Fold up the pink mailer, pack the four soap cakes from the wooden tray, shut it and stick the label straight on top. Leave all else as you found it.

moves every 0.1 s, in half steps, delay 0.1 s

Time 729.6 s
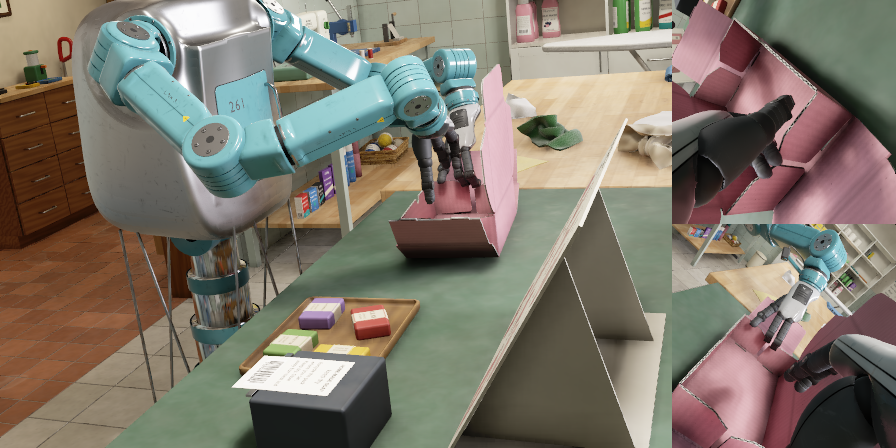C517 R534589586509598519539479590096t515489623i521605624m504606625e456563554 L558610659530595513527479594000t564404580i523419605m505416611e520573735

hold
hold
Li502498501
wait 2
Li502499501
hold
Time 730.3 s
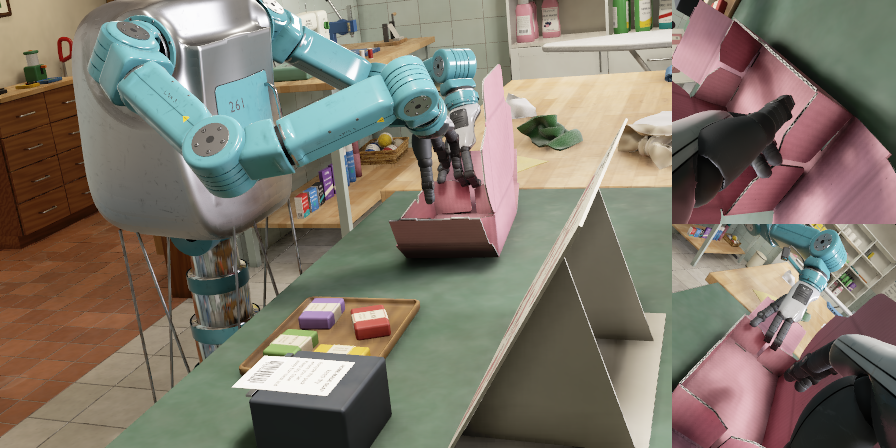C517 R534589586509598519539479590096t515488623i521605624m504606625e456563554 L558610659530595513527479594000t564404580i523419605m505416611e520573735

hold
Lm499496503
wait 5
Lm498497503
R500502491503504499500t500509501i500496501m500495500
R487502470506514496500t500515501i500490501m500490500
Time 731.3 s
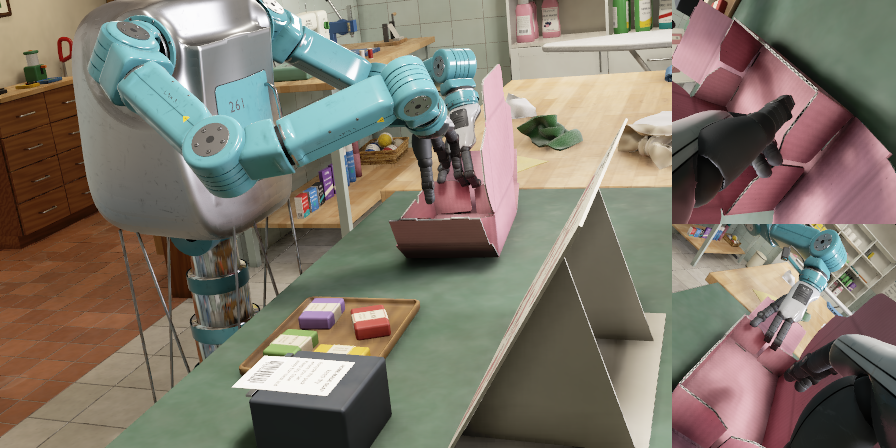C517 R534589586509598519539479590096t515488623i521605624m504606625e456563554 L558610659530595513527479594000t564404580i523420605m505416611e520573735

R477504453509522493500t500516501i500488501m500488500
R473504447513526490500t500513500i501488500m500488500
R473506447513526490500t500506500i501489500m500488500e428514471
R473506447512526492500i500495500m500494500
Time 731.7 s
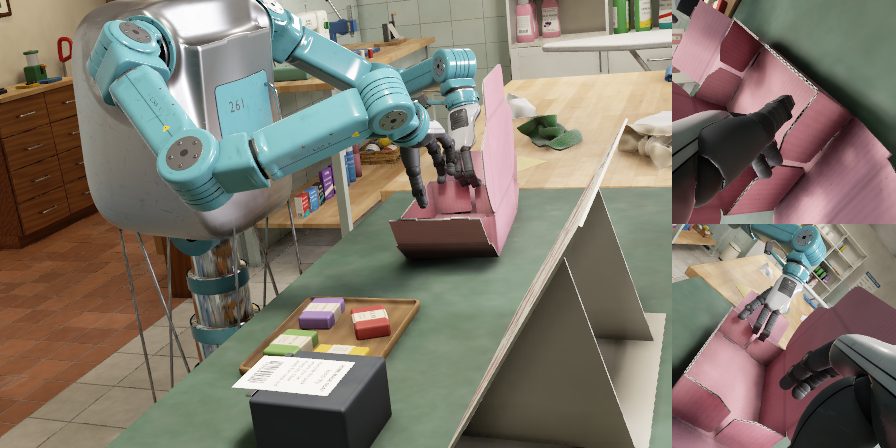C517 R530589578516596524549471582073t516504624i521592626m504594625e445567550 L558610659530595512527479594000t564404580i523420605m505416611e520573735

R473506447512524492500t500510500i500498500m500498500
R472506449513524490500t500502500m500499500 Lm499496503
R474508449513524490500t500502500i500499500
R476514455510522491500t500509500i500492500m500494500
